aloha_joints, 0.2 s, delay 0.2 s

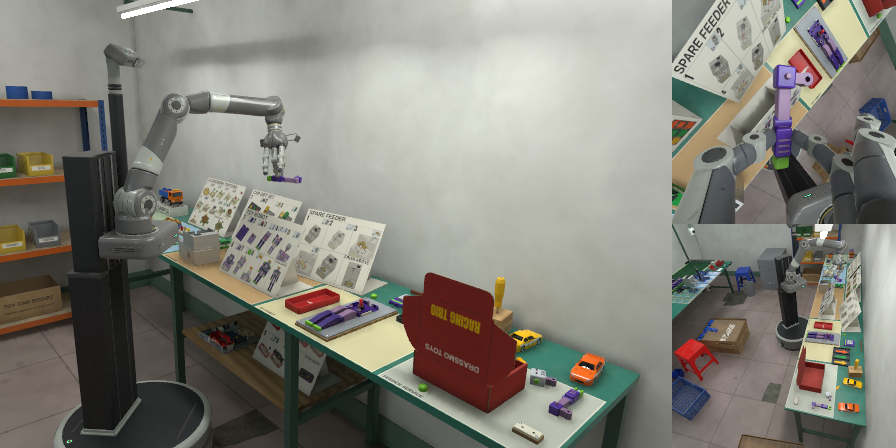R joints -66 25 -40 75 -38 106 89, 546 264 1248, 14 -33 -93, -9 -94 32, 19, tips 0 -23 175, 30 102 174, 0 20 177, -30 94 176. Torso joints 776. Base. Camera 864 -1784 1558, -4 97 -24, 100 4 3
[-1.153, 0.439, -0.707, 1.308, -0.666, 1.848, 1.548, 0.12, 0.000, -0.023, 0.175, 0.030, 0.102, 0.174, 0.000, 0.020, 0.177, -0.030, 0.094, 0.176, 0.776, 0.000, 0.000, 0.000]

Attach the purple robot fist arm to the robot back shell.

[-0.990, 0.410, -0.695, 1.347, -0.602, 1.671, 1.336, 0.03, 0.000, -0.001, 0.166, 0.030, 0.108, 0.170, 0.000, -0.014, 0.161, -0.030, 0.094, 0.176, 0.776, 0.000, 0.000, 0.000]
